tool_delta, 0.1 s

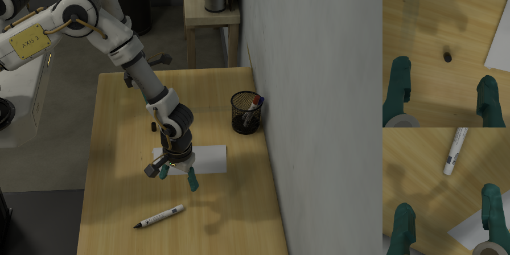R -53 1054 972, 0 100 0, -88 0 48, 72. L -139 1054 1296, 28 96 1, 4 0 -100, 72. Camera 1175, -1 67 74, 100 2 0

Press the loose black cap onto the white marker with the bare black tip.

R496502526501500545500 L478507526500508500500
